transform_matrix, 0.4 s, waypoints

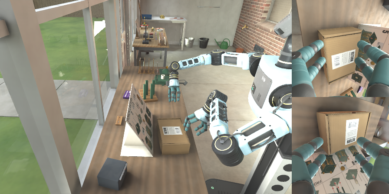R 516 -193 209, -13 58 -81, -27 76 59, 59, tips 19 -38 131, 19 37 131, -19 38 131, -19 -38 131. L 392 58 191, 44 13 -89, 85 26 46, 59, tips 18 38 131, 19 -38 131, -19 -38 131, -19 37 131. Base. Camera 470 888 864, 18 -84 -51, -97 -22 2
right matrix: -0.953 -0.273 -0.133 0.516 -0.298 0.762 0.575 -0.193 -0.056 0.588 -0.807 0.209; gripper: 0.059; thumb: 0.019 -0.038 0.131; index: 0.019 0.037 0.131; middle: -0.019 0.038 0.131; ring: -0.019 -0.038 0.131
left matrix: -0.292 0.847 0.444 0.392 0.956 0.263 0.128 0.058 -0.009 0.462 -0.887 0.191; gripper: 0.059; thumb: 0.018 0.038 0.131; index: 0.019 -0.038 0.131; middle: -0.019 -0.038 0.131; ring: -0.019 0.037 0.131
base: 0.000 0.000 0.000

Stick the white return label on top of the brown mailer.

right matrix: -0.953 -0.271 -0.137 0.517 -0.300 0.762 0.575 -0.195 -0.051 0.589 -0.807 0.210; gripper: 0.060; index: 0.019 0.038 0.131
left matrix: -0.296 0.848 0.439 0.392 0.955 0.263 0.135 0.059 -0.001 0.459 -0.888 0.190; gripper: 0.060; ring: -0.019 0.038 0.131
